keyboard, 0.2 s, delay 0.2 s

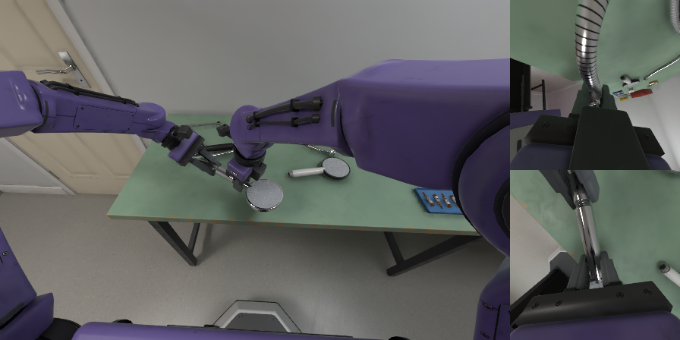R -37 423 319, -18 98 13, 56 -1 83, 24. L -126 429 379, 69 71 -14, 52 -34 78, 23. Camera 523, 0 76 65, 100 0 0

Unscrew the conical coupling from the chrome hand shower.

R> x24 L> k4 j3 z13
